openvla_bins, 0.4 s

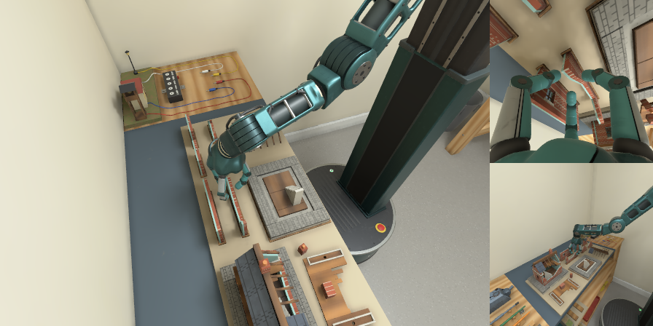R -47 68 751, -1 71 71, 74 48 -47, 40, tips 0 -28 153, 24 14 153, -24 14 153. Base. Camera 705, -4 -60 -80

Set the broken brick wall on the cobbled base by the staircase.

128 136 139 128 128 128 55 128 130 128 126 127 128 130 127 128 128 128 128
